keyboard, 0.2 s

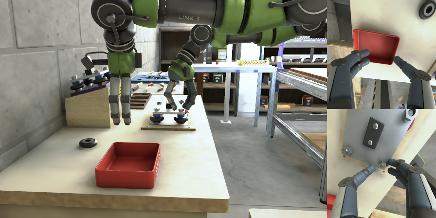R 59 217 934, 0 100 0, 90 0 44, 27, tips 0 -22 145, 12 22 147, -12 21 147. L -88 160 608, 0 100 0, 1 0 100, 54, tips 0 36 145, 12 -35 146, -12 -35 146. Base. Camera 291, 0 24 97, 100 0 0

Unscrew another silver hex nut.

R> a1 f3 w1 x10 thumb 0 2 -1 index 0 -3 -1 middle 0 -3 -1
